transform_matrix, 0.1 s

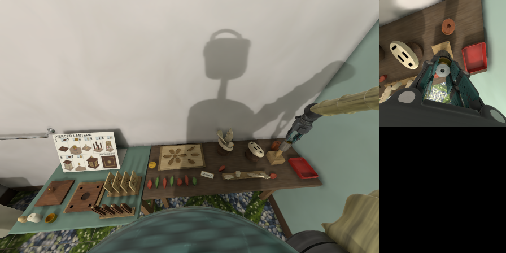R 637 -752 264, 0 1 -100, -58 -81 -1, 28. Camera 132 -14 918, 72 -6 -69, -9 -100 0
matrix: 0.813 -0.583 0.004 0.637 -0.583 -0.813 0.006 -0.752 0.000 -0.007 -1.000 0.264; gripper: 0.028

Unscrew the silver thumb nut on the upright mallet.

matrix: 0.833 -0.553 0.011 0.637 -0.553 -0.833 0.007 -0.753 0.005 -0.012 -1.000 0.265; gripper: 0.017
